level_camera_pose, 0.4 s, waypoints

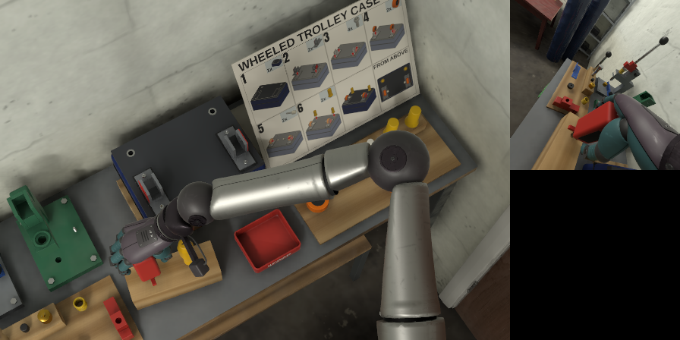R -232 1412 454, -8 100 3, -95 -7 -30, 61, tips 15 8 124, 21 84 125, 4 84 125, -12 86 122, -28 87 109. Base. Camera 2330, -1 91 42, 100 1 0
R442853364492600503405493470061t500500500i500500500m500500500r500500500l500500500 B500500500

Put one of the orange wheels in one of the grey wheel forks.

R442849364492600503405493470060t500501500r500498500
